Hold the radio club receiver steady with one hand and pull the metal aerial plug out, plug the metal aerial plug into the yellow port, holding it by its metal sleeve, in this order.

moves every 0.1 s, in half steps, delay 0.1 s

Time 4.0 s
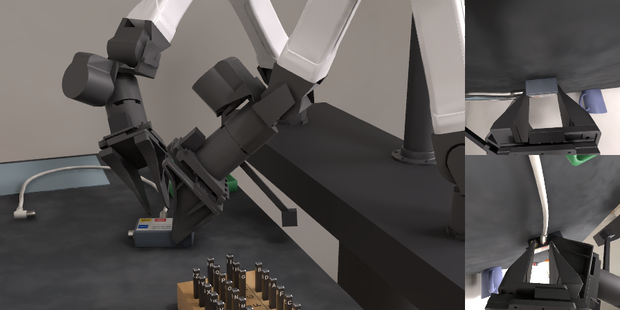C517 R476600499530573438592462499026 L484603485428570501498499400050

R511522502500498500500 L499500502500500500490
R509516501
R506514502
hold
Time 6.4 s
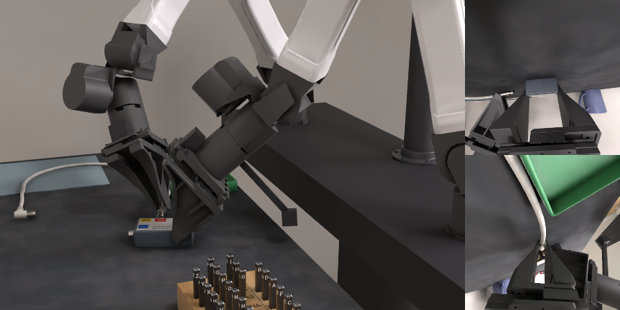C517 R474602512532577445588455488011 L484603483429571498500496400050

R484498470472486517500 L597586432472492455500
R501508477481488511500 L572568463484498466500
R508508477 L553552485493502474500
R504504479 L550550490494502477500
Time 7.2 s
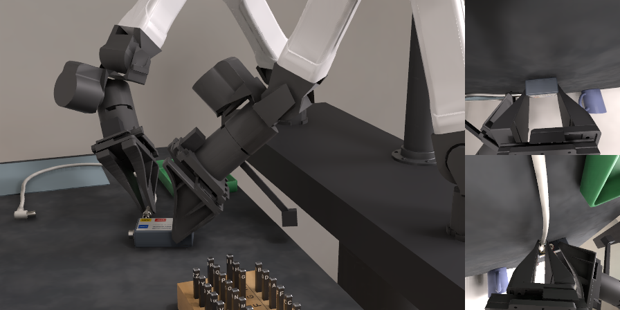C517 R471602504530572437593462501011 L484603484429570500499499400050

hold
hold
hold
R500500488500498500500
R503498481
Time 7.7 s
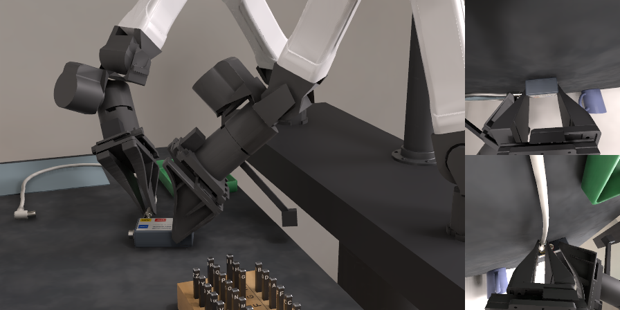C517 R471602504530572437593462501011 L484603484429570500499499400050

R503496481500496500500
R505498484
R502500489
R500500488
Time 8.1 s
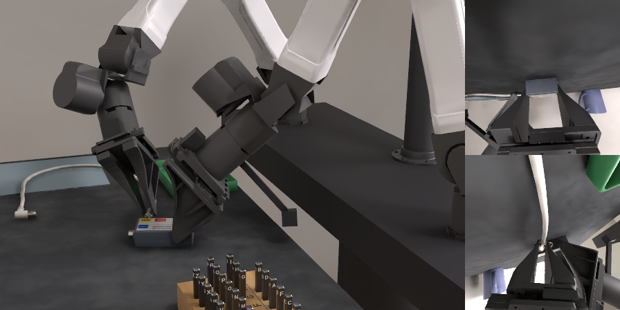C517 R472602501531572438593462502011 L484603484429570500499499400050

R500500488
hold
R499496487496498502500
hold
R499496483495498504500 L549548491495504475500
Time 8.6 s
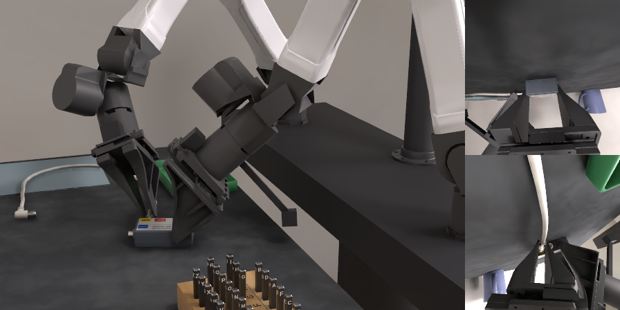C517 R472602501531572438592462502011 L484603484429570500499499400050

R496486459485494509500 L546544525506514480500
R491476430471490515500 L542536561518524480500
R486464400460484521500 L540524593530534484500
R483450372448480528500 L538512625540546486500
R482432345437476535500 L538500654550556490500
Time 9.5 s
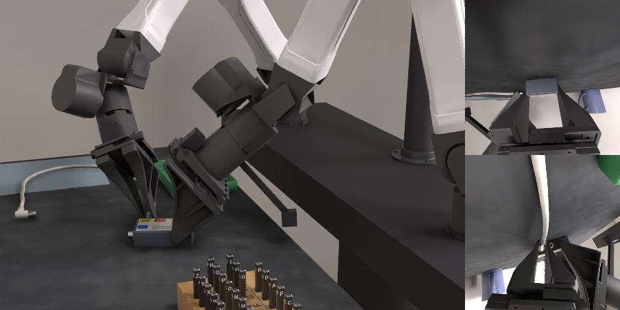C517 R472602498532570436592462504011 L484603486429570503497501400050

R482472426474490519500 L541524570520528484500
R486490481497500505500 L546538525504514479500
R491500525513506494500 L552546491494502477500
R494504520 L552548486492502476500
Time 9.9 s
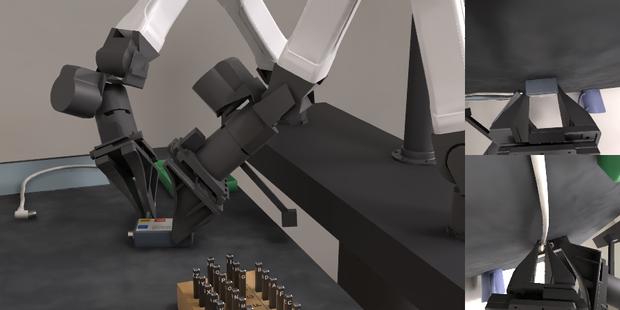C517 R472602499532572438592462503011 L484603485428570501498499400050

R494504501501502498500 L551548483
R498504492497500501500
R494504494 L552550486495502475500
L554550487
hold
R494502487496500502500 L552548491496504476500
R490492460482494510500 L547540526507514478500
R483478427465486518500 L541530565522526481500
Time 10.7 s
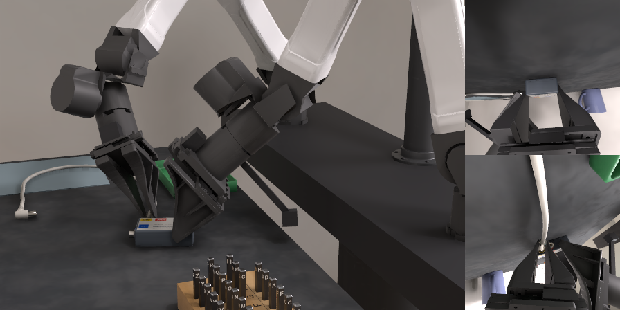C517 R472602500532573439592461502011 L484603485428570501498499400050

R479462393450480525500 L540516600534540484500
R478444362438476533500 L540502636545552486500
R480424337426472540500 L542490670555564488500
R480408315414468547500 L543478698566574491500
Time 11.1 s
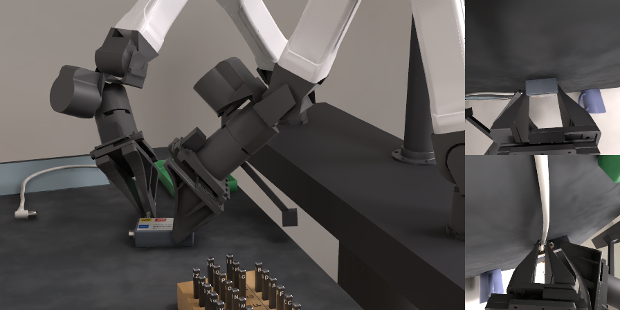C517 R472602498533571437592462505011 L484603486429570502498501400050

R482406312413466546500 L544476703568576492500
R482410323418468545500 L542478692563572491500
R483436372441478531500 L538496632544552488500
R485464431469490518500 L537518567523530484500
R491484492493500503500 L542532516506516480500
R496498538514508493500 L550542475494504477500
R498500532512506493500 L551544469492500476500
R500500512502502497500 L552544467
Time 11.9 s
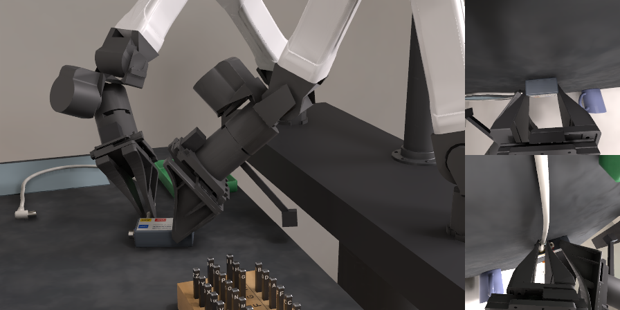C517 R472602500532572439592461503011 L484603485428570501498499400050

R501498503
hold
hold
R498500506501500498516 L527520489494500487500
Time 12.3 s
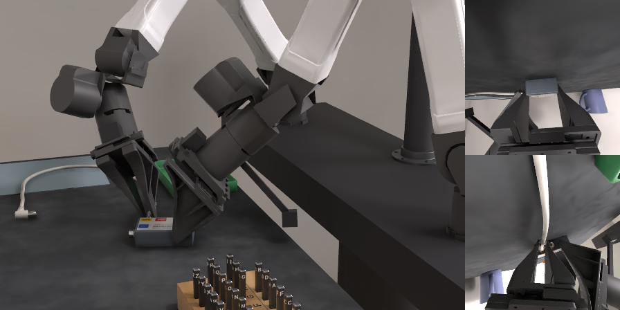C517 R472602500532572439592461503011 L484603484428570501498500400050

L506500499498500496515
L501496503498500499500
R501500503500500500500 L500496500
hold
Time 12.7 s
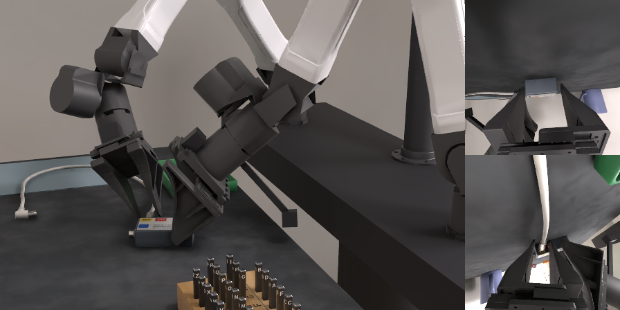C517 R472602500533572439592461503027 L484603485428569501498500400065

R498498503
R491482503
R485464505 L499490502
R474438514 L511474502
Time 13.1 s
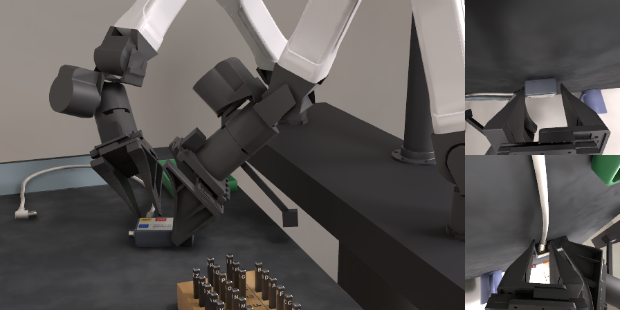C517 R471601501533572439592461503027 L484603485429570501498499400065

R466416526 L522452503
R462406540 L540426505
R464408551 L555412503
R472424554 L565412499
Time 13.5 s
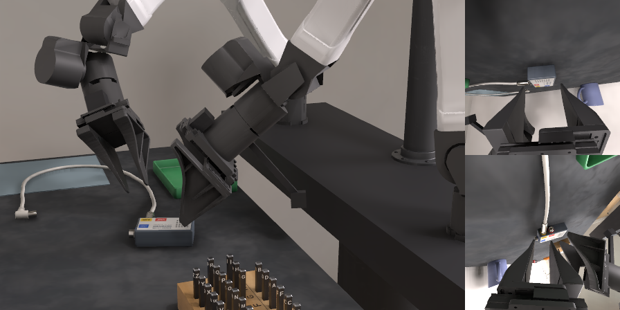C517 R465587507533572439592461503027 L489592486428569501498499400065

R481442547 L562424497
R489462531 L545452496
hold
L511492498
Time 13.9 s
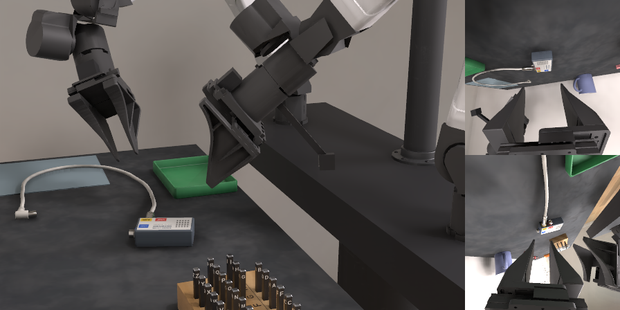C517 R462581513533573439592461503027 L496582485428570501498499400065

hold
hold
hold
hold
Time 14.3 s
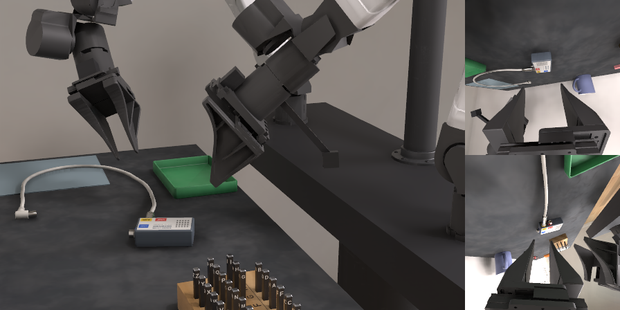C517 R463581513533573440592461503027 L497582485429570501498499400065

hold
hold
hold
hold
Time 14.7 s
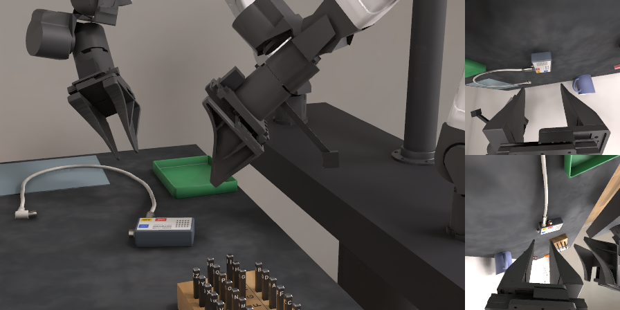C517 R463581513533573440592461503027 L497582485429570501498499400065

done
